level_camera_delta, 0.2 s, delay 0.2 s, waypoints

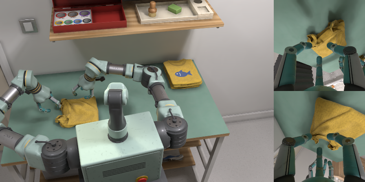R -293 1087 1087, -41 90 14, -4 14 -99, 48, tips 0 -32 147, 28 16 146, -27 16 147. L -426 1088 991, 32 94 14, -16 -9 98, 48, tips 0 32 147, 27 -16 147, -27 -16 147. Base. Camera 1993, 1 70 71, 100 -1 0

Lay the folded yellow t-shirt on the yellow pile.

R521500490492511499501t500500500i500500500m500500500 L500501517507518505501i500500500m500500500 B500500500
